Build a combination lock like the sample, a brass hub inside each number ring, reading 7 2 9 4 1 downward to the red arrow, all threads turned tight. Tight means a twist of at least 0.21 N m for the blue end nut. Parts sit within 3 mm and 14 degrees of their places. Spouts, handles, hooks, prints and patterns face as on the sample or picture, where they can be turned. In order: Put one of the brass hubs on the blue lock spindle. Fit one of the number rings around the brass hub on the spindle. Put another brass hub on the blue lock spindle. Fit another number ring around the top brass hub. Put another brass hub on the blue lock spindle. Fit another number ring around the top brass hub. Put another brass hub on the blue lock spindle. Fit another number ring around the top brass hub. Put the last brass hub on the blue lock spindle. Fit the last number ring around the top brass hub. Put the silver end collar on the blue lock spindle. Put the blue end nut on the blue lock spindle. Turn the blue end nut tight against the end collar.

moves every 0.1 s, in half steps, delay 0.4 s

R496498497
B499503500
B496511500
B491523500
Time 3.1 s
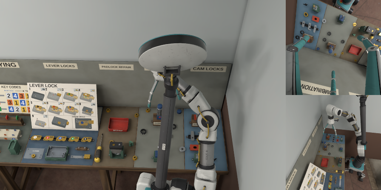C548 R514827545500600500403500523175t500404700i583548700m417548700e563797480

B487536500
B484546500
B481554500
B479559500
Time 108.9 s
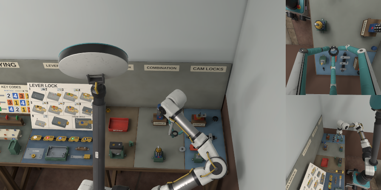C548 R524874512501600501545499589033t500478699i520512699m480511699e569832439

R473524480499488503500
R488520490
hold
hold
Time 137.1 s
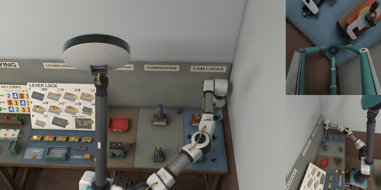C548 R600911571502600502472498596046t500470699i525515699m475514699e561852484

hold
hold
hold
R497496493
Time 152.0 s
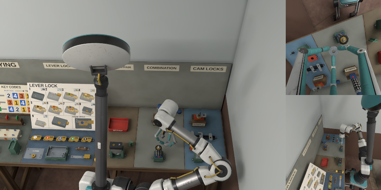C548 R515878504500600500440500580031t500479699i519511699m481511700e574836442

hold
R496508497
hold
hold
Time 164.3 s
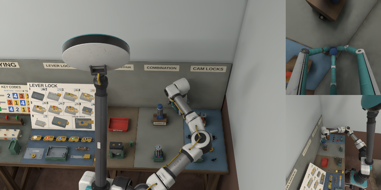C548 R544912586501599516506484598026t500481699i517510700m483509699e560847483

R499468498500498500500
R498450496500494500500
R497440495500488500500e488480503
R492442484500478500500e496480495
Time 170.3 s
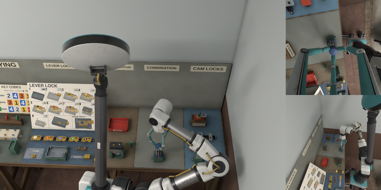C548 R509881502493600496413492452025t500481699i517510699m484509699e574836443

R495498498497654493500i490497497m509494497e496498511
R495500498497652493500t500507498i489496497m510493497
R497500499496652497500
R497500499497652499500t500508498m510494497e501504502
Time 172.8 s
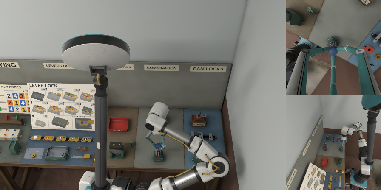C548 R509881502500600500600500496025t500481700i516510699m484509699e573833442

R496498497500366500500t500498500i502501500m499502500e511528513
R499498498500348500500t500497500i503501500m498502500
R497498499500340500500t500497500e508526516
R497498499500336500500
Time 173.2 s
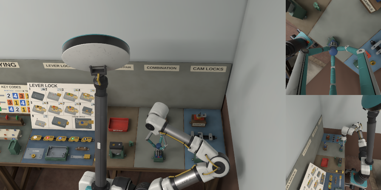C548 R508881502499600500594501535030t500479700i518511699m481510699e574834443

R497496499500336500500i501500501
R497498499500336500500e505528520
R497498499500336500500
R497498499500336500500
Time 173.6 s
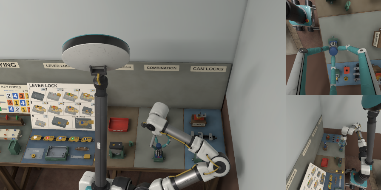C548 R509881502499600500545500589035t500476700i520512699m479512700e574838446

R496496497500334500500
R497498499500334500500e504524513
R497498499500334500500e504512500
R496498497502336499500e502502495
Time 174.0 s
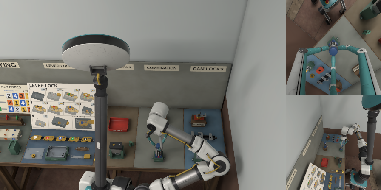C548 R509881502500600500449500586036t500475700i521512700m479512700e575842450

R496498497502336499500e502502495
R497498499500336500500
R497496499500336500500e502506499
R496496497500334500500e505508496
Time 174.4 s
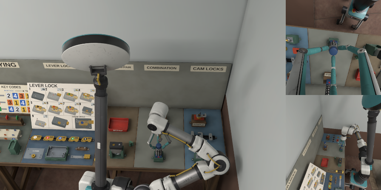C548 R509881502500600500403500526036t500475700i521512700m479512700e575844451

R498498496502334499500e503502492
R498498496502334499500e504510498
R499498498500336500500e503506496
R497498499500336500500e504510498
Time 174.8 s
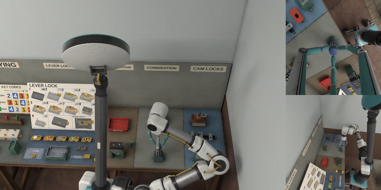C548 R508881502500600500426500433036t500475700i521512700m479512700e575844452

R497498499500340500500
R496498497502360499500
R497498499500386500500e503520507
R497498499500426500500
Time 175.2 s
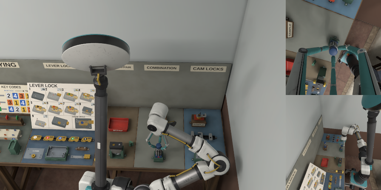C548 R509881502500600500494500400036t500475700i521512700m479512700e575844452

hold
hold
R497498499
hold
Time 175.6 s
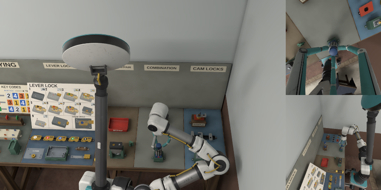C548 R509881502500600500560500420036t500475700i521512700m479512700e575846453

hold
Rt500503500i497498500m503499500
Rt500506500i495497500m504498500
Rm504498500
Rt500506500i495497500m504497500
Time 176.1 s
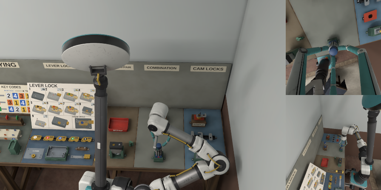C548 R509881502500600500563500422036t500475700i521512700m479512700e576847453

Rt500502499i498499499m501499499
Rt500506498i493496497m506496498
Rt500510496i488493495m512493495
Rt500512496i485491495m515492495
R497496499500502500500
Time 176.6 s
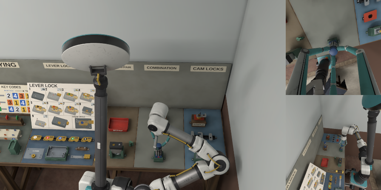C548 R509881502500600500563500422026t500481699i517510699m483509699e576846453

R497496499500514500500
R497496499500534500500
R496496497502568499500
R498496496502600499500
R499498498500626500500e500482478
R499498498500642500500
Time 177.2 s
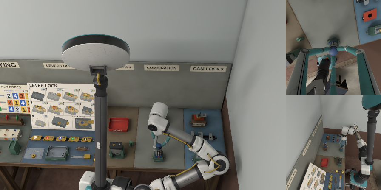C548 R509881502500600500555500416025t500482699i517509699m484510699e575846453

R497498499500650500500i484493495m512491496
R497496499500654500500e498480481
R497496499500654500500
R497496499500656500500e498480479
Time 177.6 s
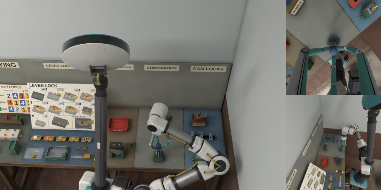C548 R509881502500600500492500400025t500482699i517509699m485510699e575844451

R496498497500656500500
R496498497500656500500i484493494m512490495e498480477
R496498497500656500500
R497498499500656500500e497482479
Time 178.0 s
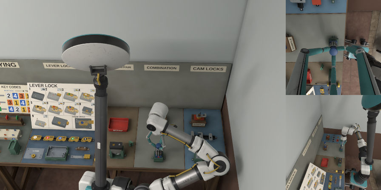C548 R509882502500600500428500431025t500482699i517509699m485510699e575840448

R497496499500656500500
R497496499500656500500
R497498499500656500500e500496491
R497498499500656500500e503508501
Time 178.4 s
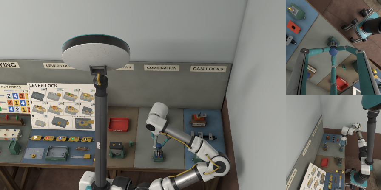C548 R509882502500600500400500508025t500482699i516509699m484509699e574836445

R497498499500656500500
R497498499500654500500e504510500
R497496499500656500500i485494495
R497496499500656500500e503504496
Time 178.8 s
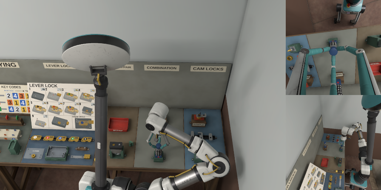C548 R509882502500600500439500579025t500481699i516509699m484509699e573834443

R497498499500656500500e505510497
R497498499500656500500
R499498498500656500500e506514499
R497496499500652500500t500507498i489496497m508493497
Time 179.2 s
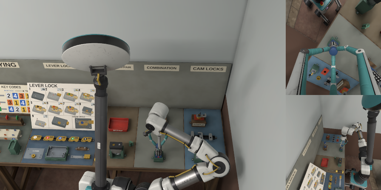C548 R509882502500600500518500598025t500481699i516509699m484509699e573834443

R497498499500634500500
R497498499500610500500
R496498497500572500500i490496497m509494497
hold
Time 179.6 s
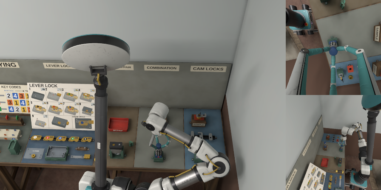C548 R509882502499600500590501544025t500481699i516509699m483509699e574835444

hold
hold
hold
hold
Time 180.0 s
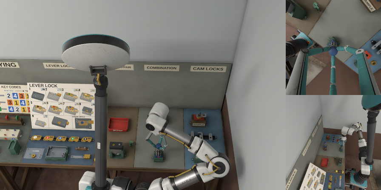C548 R509882502499600500600501507025t500481699i516510699m483509699e573834443

R497496499500494500500t500506499i492496498m507495498
R497496499500484500500t500502499i497499499m502498499
R497498499500458500500t500499500i501500500m499500500
R497498499502430499500t500499500i501501500m499501500
R499498498502396499500t500498500i502500500m499501500e506520508
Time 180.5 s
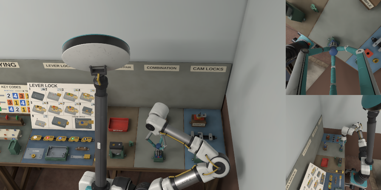C548 R509882502499600500600501506025t500481699i516510699m483509699e573834443

R499498498500368500500t500498500i502501500m499502500
R499496498500350500500t500498500i503501500m498502500
R497496499500342500500t500498500i502501500e507528519
R497498499500340500500
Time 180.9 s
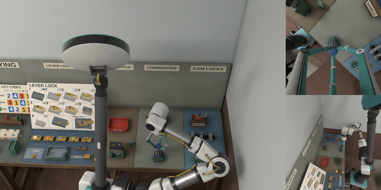C548 R509882502499600500590500544030t500479699i518511700m481510699e574835444

R497498499500340500500t500499500
R497498499500340500500e506528517
R497498499500338500500i501500500
R496498497500338500500
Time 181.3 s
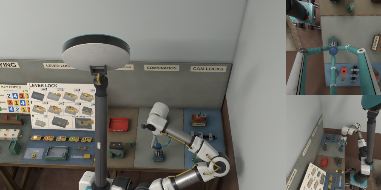C548 R509882502499600500527500596035t500476699i520512700m479512700e575839447

R496498497500338500500e504528518
R497498499500340500500e504516505
R497498499500340500500
R496496497502338499500e501502497
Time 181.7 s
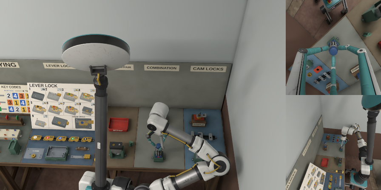C548 R509882502500600500444500583035t500476699i521512700m479512700e575843450

R496498497502338499500e502506499
R497498499502338499500e502502495
R496496497500338500500e502506499
R497496499500338500500e504512503
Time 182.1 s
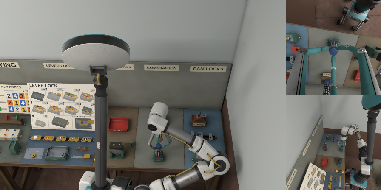C548 R509882502500600500401500511036t500476699i521512700m479512700e575845452

R497498499500338500500e503506496
R497498499500338500500
R498498496502340499500e504506494
R497498499500340500500e505510496
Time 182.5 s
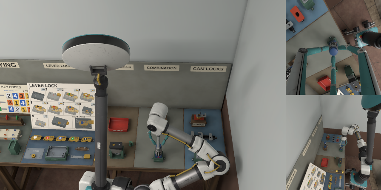C548 R509882502500600500428500431036t500476699i521512700m479512700e575844452

R498496496502342499500
R496496497500362500500
R497498499500388500500e504520509
R497498499500428500500
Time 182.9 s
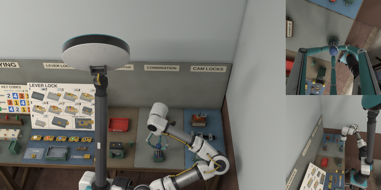C548 R509882502500600500495500400036t500476699i521512700m479512700e575845452

R497498499500460500500
hold
R497498499
hold
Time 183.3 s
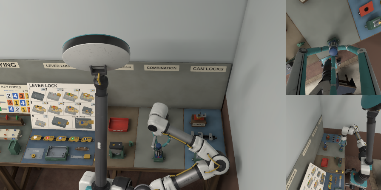C548 R509882502500600500558500418036t500476699i521512700m479512700e576847453

hold
hold
hold
Rt500504500i495498500m504497500
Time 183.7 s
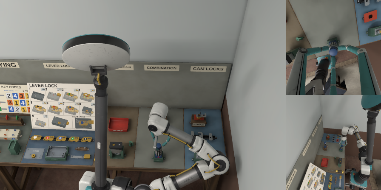C548 R509882502500600500563500423036t500476699i521512700m479512700e576847454

hold
Rt500504500i495498500m504498500
Rt500504500i495497500m501500500
Rt500502499i496497498m505498498
Rt500506498i491495497m510494497
Rt500507497i490494496m511493496
Rt500507498
R497498499500508500500
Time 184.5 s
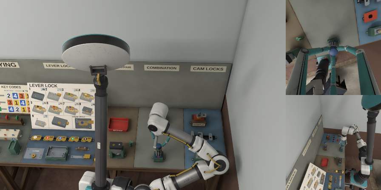C548 R509882502500600500563500423027t500480699i517510700m483510699e576847454

R497498499500524500500i489495496
R497496499502552499500t500507498
R496496497502584499500m511493496e501488484
R496498497502614499500
R496498497500634500500i488495496m511492496
R497498499500646500500t500508498e501484479
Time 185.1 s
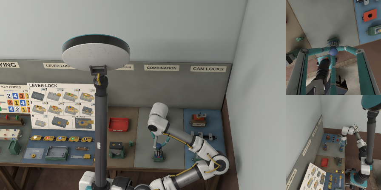C548 R509882502500600500555500416026t500481699i516509699m483510699e576847453

R497496499500652500500i487495496
R497496499500656500500m511492496e500478473
R497498499500656500500i486494496
R497498499500656500500t500509498m512491496
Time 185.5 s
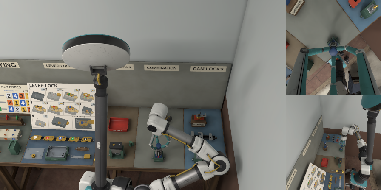C548 R509882502500600500503500400025t500481699i517509699m484510699e575844451

R497498499500656500500e498482479
R497498499500656500500i485494495
R497498499500656500500t500509497e496478478
R497498499500656500500
